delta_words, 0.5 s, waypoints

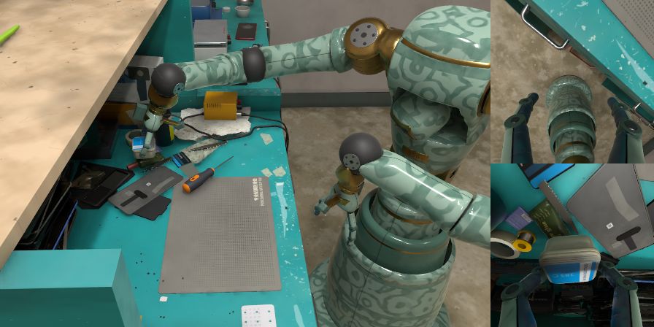R -225 551 746, -42 90 -8, 20 1 -98, 40, tips 0 -27 96, 0 24 96. L 167 580 539, -11 99 1, -59 -7 80, 76, tips 0 44 98, 0 -42 99. Camera 1377, 0 63 78, 100 0 0

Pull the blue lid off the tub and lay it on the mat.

R right 56 down 1 near 42 tipaway 1 ccw 34 tipright 1 close 15t500529490i500461478 L left 37 up 4 away 6 cw 19 tipleft 13 close 11t500494500i500509500
